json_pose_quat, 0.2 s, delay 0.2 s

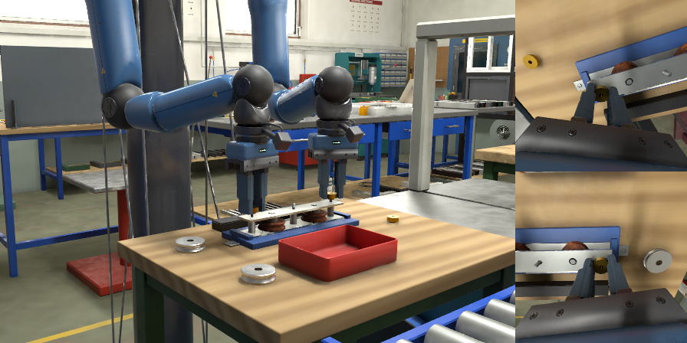R 413 -84 948, 0 0 -100, 17 -99 0, 24. L 412 124 948, -1 0 -100, -46 -89 0, 23. Base. Camera 1235 -698 1191, -78 60 -17, 61 80 0
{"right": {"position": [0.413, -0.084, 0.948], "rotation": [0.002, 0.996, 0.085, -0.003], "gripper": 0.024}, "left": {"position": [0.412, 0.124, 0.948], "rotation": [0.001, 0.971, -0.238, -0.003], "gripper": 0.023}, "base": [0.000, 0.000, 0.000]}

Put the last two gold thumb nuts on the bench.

{"right": {"position": [0.413, -0.085, 0.953], "rotation": [0.002, 0.997, 0.083, -0.003], "gripper": 0.013}, "left": {"position": [0.412, 0.124, 0.953], "rotation": [0.001, 0.971, -0.240, -0.003], "gripper": 0.013}}
